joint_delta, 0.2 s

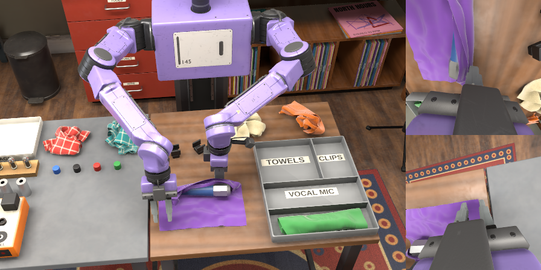R joints 110 21 55 65 -56 -67 58, 689 -162 52, 38 1 -93, 0 -100 -1, 28. L joints 105 10 70 69 -40 -96 -14, 553 13 48, 0 0 -100, -99 13 0, 0. Torso joints 617. Base. Camera 1461 -80 1177, -69 4 -72, 8 100 -2

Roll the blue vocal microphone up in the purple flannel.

L499491515469510472497503 B500500500
